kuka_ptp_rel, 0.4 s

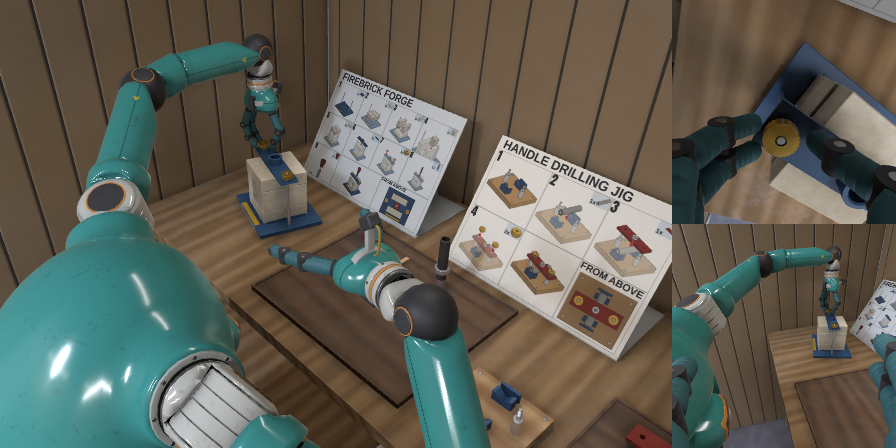R joints 54 64 20 139 128 -57 82, 301 -92 362, 1 99 -14, 100 -2 -1, 126, tips 0 -75 146, 12 74 147, -12 74 147. L joints 127 92 -108 60 -68 90 -73, 523 574 160, 1 -1 -100, 43 -90 1, 33, tips 0 26 145, 12 -24 147, -12 -24 146. Torso joints 399. Base. Camera -75 -728 895, 43 70 -57, 85 -53 0

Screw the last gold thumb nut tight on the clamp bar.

R: PTP_REL {A1 -0.31, A2 -0.18, A3 0.00, A4 0.04, A5 -0.07, A6 -0.07, A7 -0.16}
L: PTP_REL {A1 1.08, A2 -0.46, A3 -2.26, A4 -0.48, A5 0.83, A6 -0.66, A7 45.43}
L: GRIP(32.6)
SET_torso({t1 0.9})
